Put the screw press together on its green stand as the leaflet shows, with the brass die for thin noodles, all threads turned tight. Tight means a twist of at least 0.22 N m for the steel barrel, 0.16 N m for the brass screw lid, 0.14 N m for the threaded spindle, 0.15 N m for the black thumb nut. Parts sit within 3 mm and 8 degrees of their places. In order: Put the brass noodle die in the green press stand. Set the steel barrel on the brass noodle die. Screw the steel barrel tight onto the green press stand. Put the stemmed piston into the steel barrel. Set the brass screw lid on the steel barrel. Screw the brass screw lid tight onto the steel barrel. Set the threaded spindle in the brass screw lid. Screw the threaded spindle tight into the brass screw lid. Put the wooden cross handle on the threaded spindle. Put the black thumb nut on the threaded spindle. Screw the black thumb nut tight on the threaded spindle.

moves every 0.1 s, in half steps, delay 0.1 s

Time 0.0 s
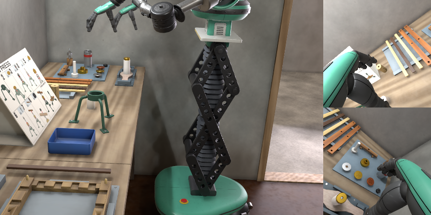C521 R454597818501600500400501498096t515488623i521606624m504606625r487607622l472604602e543516864 L435585720500600499600500501096t515512623i521394624m504394625r487393622l472396602e504556650

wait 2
Ri501500500r500489501l500498501
Ri502500500m501500500r500458494l502476507
Rm502500500r502436467l506446496
Rm502500500r503448447l507438468
Ri501500500r502475456l504461454
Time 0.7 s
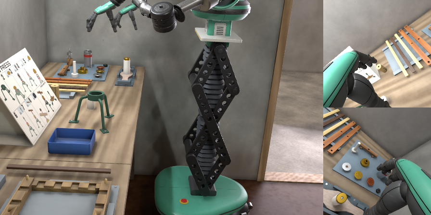C521 R454597818501600500400501498096t515488623i523605624m505606625r488564615l474578609e543516864 L435585720500600499600500501096t515512623i521394624m504394625r487393622l472396602e504556650

Rl502488462
hold
Rr500501495l501501494
R500498500r500500498l500500498
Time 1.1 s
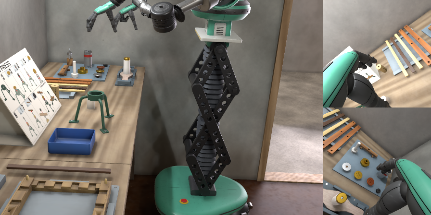C521 R454597818501600500400501498096t515488623i524605624m506606625r490539571l479539562e543516864 L435585720500600499600500501096t515512623i521394624m504394625r487393622l472396602e504556650

Rr500500498 L500504500e502514505
Rr500500498e505514502 L500510500e503526508
Rr500500498e509522504 L500516500e503532508
Rr500501499e512528503 L501518498e503534508
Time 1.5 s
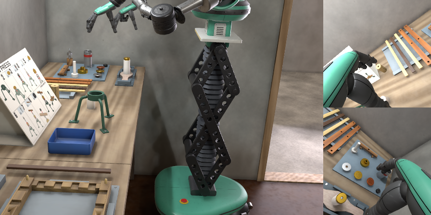C521 R454597818501600500400501498096t515488623i524605624m506606625r490539568l478539560e543517865 L435586720500600499600500501096t515512623i521394624m504394625r487393622l472396602e504559651

Rr500501499e514532504 L501522498e502538505
R500496500e514540504 L500528500e501542507
Re515550505 L500532500e500548509
Re515556506 L500532500e500550509
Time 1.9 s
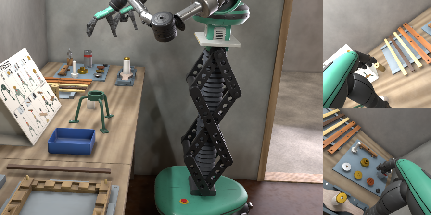C521 R454598818501600500400501498096t515488623i524605624m506606625r490540566l478539560e546524865 L435591720500600499600500501096t515512623i521394624m504394625r487393622l472396602e505568653

Re513564506 L500536500e499552506
Re511568505 L500538500e499554506
Re507570503 L500540500e499556506
R500496500e505568502 L500542500e499556506
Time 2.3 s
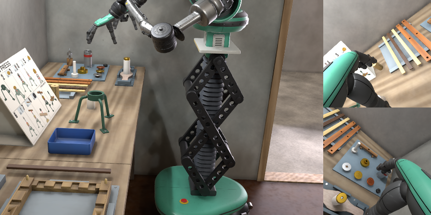C521 R454597818501600500400501498096t515488623i524605624m506606625r490540566l478539560e549538866 L435599720500600499600500501096t515512623i521394624m504394625r487393622l472396602e505579654

Re502564501 L500544500e499556506
Re498558499 L500542500e499556506
Re496552500 L500542500e499556506
Re496548500 L500542500e499556506
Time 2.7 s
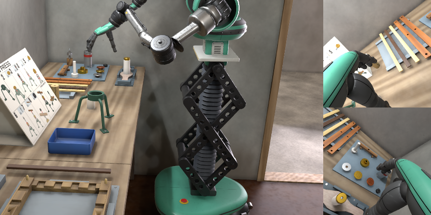C521 R454597818500600500400500498096t515488623i524605624m506606625r490540566l478539560e549552867 L435609720500600499600500501096t515512623i521394624m504394625r487393622l472396602e505591655

Re494546499 L501540498e499556508
Re494542499 L503538499e497554507
R500500500e491538500 L500536500e495552507
Re491534500 L500532500e494548508
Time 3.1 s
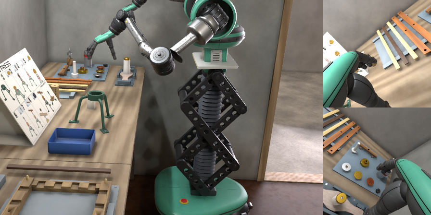C521 R454597818500600500400500498096t515488623i524605624m506606625r490540566l478539560e548563867 L435618720500600499600500501096t515512623i521394624m504394625r487393622l472396602e505604657

Re493528501 L500528500e497542507
Re494520499 L500524500e499536508
R503502499e496516500 L500520500e499532508
Re496512500 L502516501e500526509
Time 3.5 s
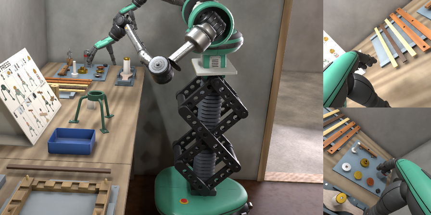C521 R454597818500600500400500498096t515488623i524605624m506606625r490540566l478539560e546569867 L435625720500600499600500501096t515512623i521394624m504394625r487393622l472396602e504613658

L503512499e501522507
Le503516508
hold
hold
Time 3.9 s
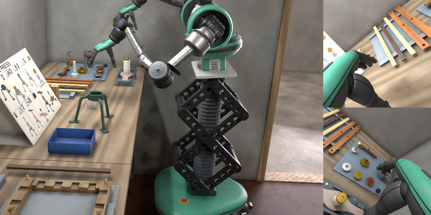C521 R454597818501600500400501498096t515488623i524605624m506606625r490540566l478539560e546572867 L435627720500600499600500501096t515512623i521394624m504394625r487393622l472396602e504618660

R500502500 L500502500
hold
hold
B500500502
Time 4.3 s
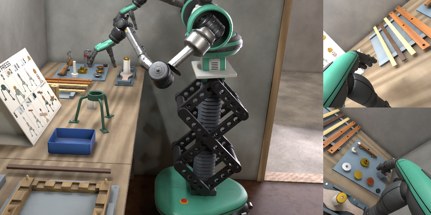C521 R454597818501600500400501498096t515488623i524605624m506606625r490540566l478539560e546571867 L435627720500600499600500501096t515512623i521394624m504394625r487393622l472396602e504618660

B500501508
B500502518
B499503529
B499505540
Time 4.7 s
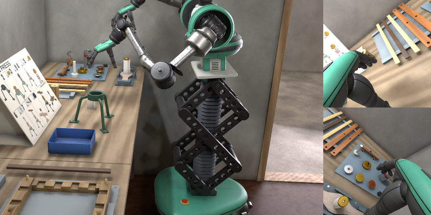C521 R452597814501600500400501494096t515488623i524605624m506606625r490540566l478539560e542571866 L436627715500600499600500505096t515512623i521394624m504394625r487393622l472396602e506618658

B499506549
B499507557
B499507565
B499508571
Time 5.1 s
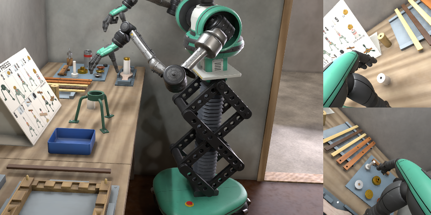C521 R442597793501600500402501479096t515488623i524605624m506606625r490540566l478539560e525571859 L441627692500600499598500521096t515512623i521394624m504394625r487393622l472396602e519618649

B498508575
B498509577
B498509579
B498509579
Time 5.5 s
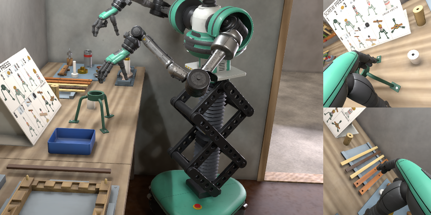C521 R434597760501600500410501457096t515488623i524605624m506606625r490540566l478539560e500571844 L456627662500600499591500542096t515512623i521394624m504394625r487393622l472396602e541618637

B498509577
B499509573
B499508568
B499507562
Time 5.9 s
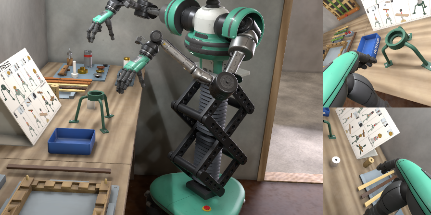C521 R433597726500600501422501438096t515488623i524605624m506606625r490540566l478539560e478571822 L477627636500600499579500562096t515512623i521394624m504394625r487393622l472396602e566618631

B499506554
B499505545
B499504536
B499503526
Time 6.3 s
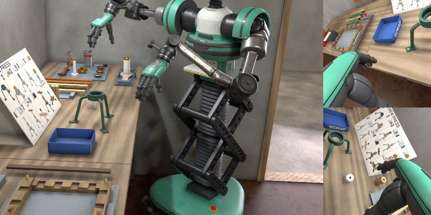C521 R438597703500600501432501426096t515488623i524605624m506606625r490540566l478539560e466571804 L495627621500600500568500573096t515512623i521394624m504394625r487393622l472396602e585618630

B500502515
hold
hold
hold
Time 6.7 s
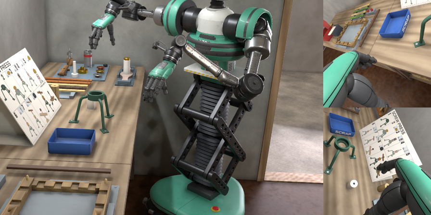C521 R439597698500600501435501424096t515488623i524605624m506606625r490540566l478539560e463571798 L500627618500600500565500576096t515512623i521394624m504394625r487393622l472396602e591618631

hold
hold
hold
hold
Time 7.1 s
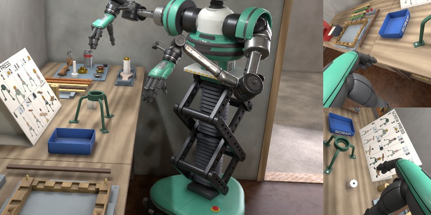C521 R439597698500600501435501424096t515488623i524605624m506606625r490540566l478539560e463571798 L500627618501600499565500576096t515512623i521394624m504394625r487393622l472396602e591618631

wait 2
R497502501501504498500
R492508503503508497500
R486512507506512496500
R480516511507518494500
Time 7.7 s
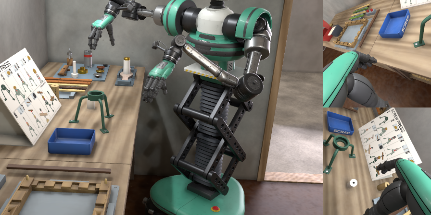C521 R438598698501600502433502426096t515488623i524605624m506606625r490540566l478539560e463570798 L499627618501600499565500576096t515512623i521394624m504394625r487393622l472396602e591618631

R473518517507524494500
R467520525509530495500e501468498 Le500500500
R459522534511536494500e504454500
R449518547511542496500e509454504
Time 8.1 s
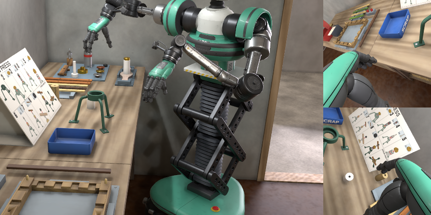C521 R433603702507600507422510439096t515488623i524605624m506606625r490540566l478539560e463565797 L499627618501600499565500576096t515512623i521394624m504394625r487393622l472396602e591618631

R442522562510548498500e513456506
R435516579511556500500e518452510
R431512599510560502500e522456514
R430506616509564504500e529458519
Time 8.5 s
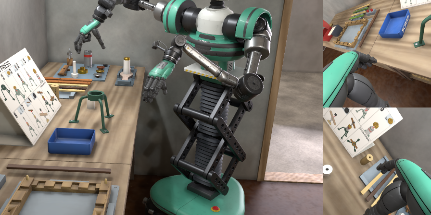C521 R421607715512599511405515472096t515488623i524605624m506606625r490540566l478539560e465556799 L499627618501600500565500576096t515512623i521394624m504394625r487393622l472396602e591618631

R431502633508570508500e533460523
R437500649507572509500e537466525
R447494660504574511500e542470529
R461494669502574510500e545476531
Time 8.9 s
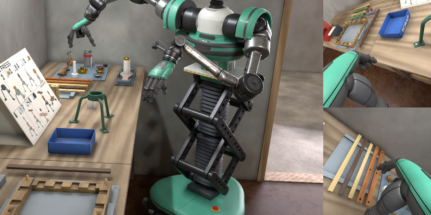C521 R406607744513599509403511523096t515488623i524605624m506606625r490540566l478539560e473547804 L499627618501600500565500576096t515512623i521394624m504394625r487393622l472396602e591618631

R474494674501572512500e547482532
R490498672501570512500e547488532
R505500664501566512500e545492531
R517502651502560510500e543496527
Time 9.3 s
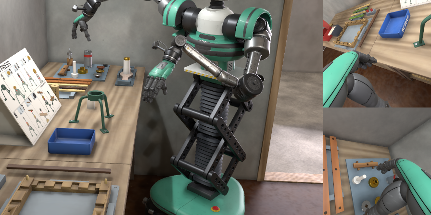C521 R400607776509600503424505565096t515488623i524605624m506606625r490540566l478539560e483543811 L499627618501600500565500576096t515512623i521394624m504394625r487393622l472396602e591618631

R524506635501554507500e540500524
R528510615499546506500e535504520
R529510593500538504500e530504517
R526508570501528503500e521504511
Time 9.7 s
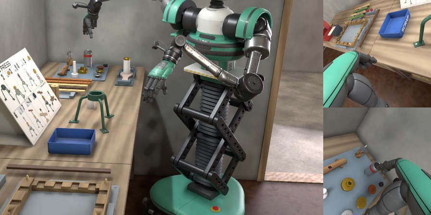C521 R405608810502600500463501593096t515488623i524605624m506606625r490540566l478539560e493543817 L500627618501600500565500576096t515512623i521394624m504394625r487393622l472396602e591618631

R519506547501520503500e514502508
R509504524e507502503
R503500508502504501500
hold
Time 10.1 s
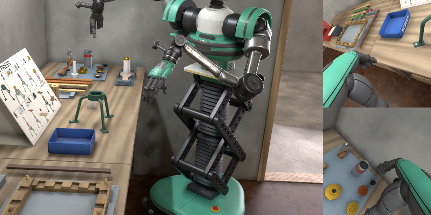C521 R409609821500600500478500597096t515488623i524605624m506606625r490540566l478539560e496543819 L499627618501600499565500576096t515512623i521394624m504394625r487393622l472396602e591618631

hold
hold
R503510499500502500500t500504501i500493501m500496500 L507492494
R507524499500506500500t500509501i500488501m500491500 L517484486
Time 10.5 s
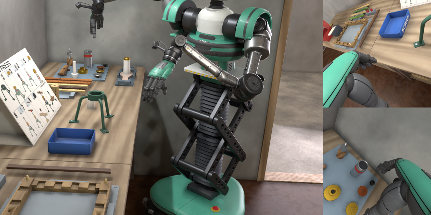C521 R409610822500600500478500598096t515488623i524605624m506606625r490540566l478539560e496543818 L499627618501600499565500576096t515512623i521394624m504394625r487393622l472396602e590618630

R512546497500516500500t500511501i500486501m500488500 L534470473
R520566494500528500500t500513500i500488500m500488500 L548456460
R526586492498552499500t500512500i500489500m500488500 L566442448
R527596492498570499500t500511500i500496500m500489500 L580432441
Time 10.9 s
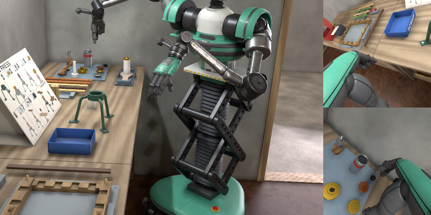C521 R411617821500600500487500599082t515498624i524592626m506596625r490540566l478539560e493545818 L505622614501600499565500576096t515512623i521394624m504394625r487393622l472396602e595617628

R525596493500572500500i500496500m500495500 L590426439
R524590495500564500500t500501500i500501500m500499500 L597422442e562462473
R521576496500544500500t500510500i500494500m500496500r500500499l501500499 L601422448e585438465
R517558496500526500500t500501500i500499500m500498500r500499500l501500500 L603422453500500500500e608414467
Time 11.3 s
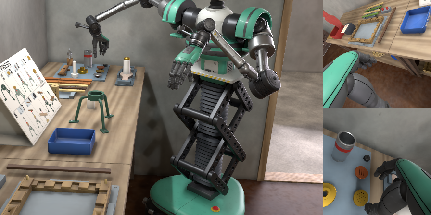C521 R417640819500600500540500592060t515510624i524584626m506585625r490540566l478539560e482554814 L525605599500600499565500576096t515512623i521394624m504394625r487393622l472396602e607610622

R512538497500514500500t500510499i500495499m500495499r500500499l500500499 L608422458e608416482
R507522499500506500500t500497500i500501500m501500500r500500501l500500501 L609424460e605422500
R503512499 L608428467e591434511
Rm500501500 L608428473e589438521
